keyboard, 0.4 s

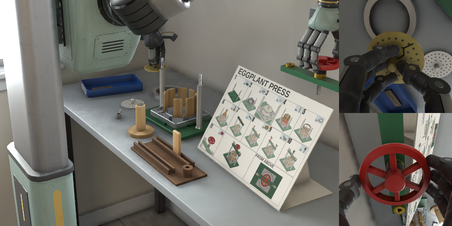R 410 417 1335, 0 100 0, -84 0 -54, 93, tips 0 -57 145, 23 48 146, 0 54 146, -23 50 147. L -56 627 1979, 7 97 21, -27 23 -94, 9, tips 0 9 145, 23 -4 146, 0 -17 147, -23 -3 146. Base. Camera 780, 0 39 92, 100 0 0

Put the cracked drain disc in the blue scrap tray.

R> x15 L> a73 f11 w64 q12 x9
